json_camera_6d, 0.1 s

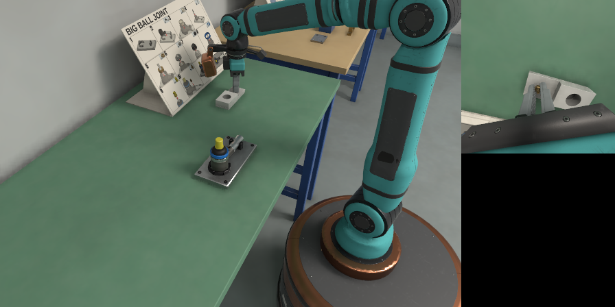R 19 -233 1284, -1 76 65, 5 65 -76, 11. Camera 1506, 1 -76 -65
{"arm": {"position": [0.019, -0.233, 1.284], "rotation": [0.998, -0.028, 0.047, 0.054, 0.650, -0.758], "gripper": 0.011}}

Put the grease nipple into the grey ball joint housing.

{"arm": {"position": [0.019, -0.237, 1.280], "rotation": [0.998, -0.027, 0.048, 0.054, 0.651, -0.757], "gripper": 0.000}}
